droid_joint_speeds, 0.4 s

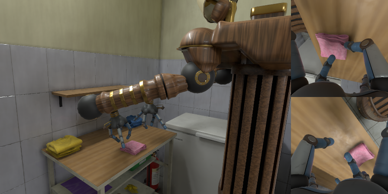R joints 49 84 -105 117 77 -79 -20, 584 -185 133, 0 0 -100, 0 100 0, 50, tips 0 -35 179, 146 0 158, 0 35 179, -146 0 157. L joints 36 73 -98 93 89 -77 -77, 643 56 90, -18 -24 -95, 67 68 -30, 44, tips 0 31 179, 146 0 158, 0 -32 179, -142 0 161. Torso joints 383. Base. Camera -132 897 592, 56 -81 -17, -82 -58 3

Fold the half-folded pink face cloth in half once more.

[0.00, 0.00, 0.00, 0.00, 0.00, 0.00, 0.00, 0.74, 0.000, 0.000, 0.000, 0.000, 0.000, 0.000, 0.000, 0.000, 0.000, 0.000, 0.000, 0.000, -0.19, 0.05, 0.00, -0.13, 0.02, -0.17, -0.61, 0.78, 0.000, 0.000, 0.000, 0.000, 0.000, 0.000, 0.000, 0.000, 0.000, -0.004, 0.000, -0.005, 0.000, 0.000, 0.000, 0.000]
